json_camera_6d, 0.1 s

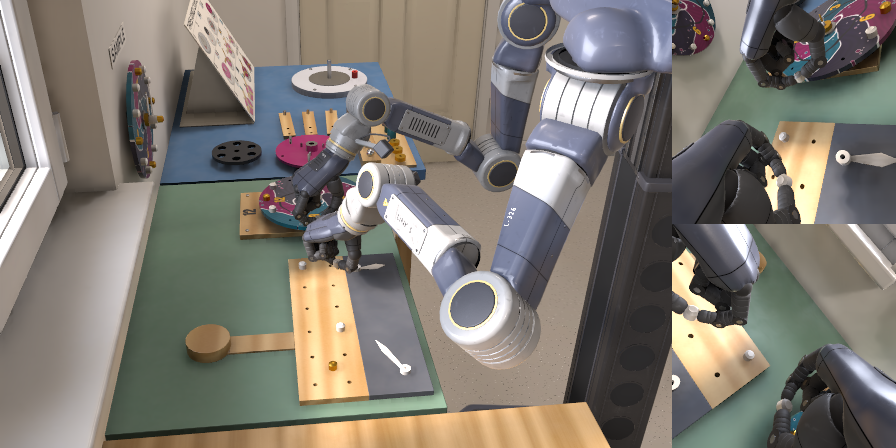R -34 -1 1367, 1 85 52, -88 26 -41, 3, tips 18 34 106, 19 58 108, 7 45 63, -10 42 56, -22 41 51. L -1 76 1255, 1 85 52, 75 34 -57, 3, tips 18 -34 106, 18 -58 107, 7 -45 63, -10 -43 56, -22 -41 51. Base. Camera 760, -1 -85 -52
{"right": {"position": [-0.034, -0.001, 1.367], "rotation": [0.481, 0.457, -0.748, -0.877, 0.257, -0.407], "gripper": 0.003, "thumb": [0.018, 0.034, 0.106], "index": [0.019, 0.058, 0.108], "middle": [0.007, 0.045, 0.063], "ring": [-0.010, 0.042, 0.056], "little": [-0.022, 0.041, 0.051]}, "left": {"position": [-0.001, 0.076, 1.255], "rotation": [0.663, -0.397, 0.635, 0.748, 0.340, -0.569], "gripper": 0.003, "thumb": [0.018, -0.034, 0.106], "index": [0.018, -0.058, 0.107], "middle": [0.007, -0.045, 0.063], "ring": [-0.010, -0.043, 0.056], "little": [-0.022, -0.041, 0.051]}, "base": [0.000, 0.000, 0.000]}

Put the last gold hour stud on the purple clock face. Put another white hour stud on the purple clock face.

{"right": {"position": [-0.048, -0.033, 1.401], "rotation": [0.338, 0.492, -0.803, -0.941, 0.183, -0.284], "gripper": 0.001, "thumb": [0.018, 0.038, 0.103], "index": [0.020, 0.053, 0.105], "middle": [0.007, 0.045, 0.064], "ring": [-0.010, 0.043, 0.056], "little": [-0.021, 0.041, 0.051]}, "left": {"position": [0.000, 0.047, 1.287], "rotation": [0.720, -0.364, 0.591, 0.694, 0.375, -0.615], "gripper": 0.000, "thumb": [0.019, -0.039, 0.104], "index": [0.019, -0.053, 0.105], "middle": [0.007, -0.044, 0.063], "ring": [-0.010, -0.044, 0.056], "little": [-0.021, -0.041, 0.052]}, "base": [0.000, 0.000, 0.000]}
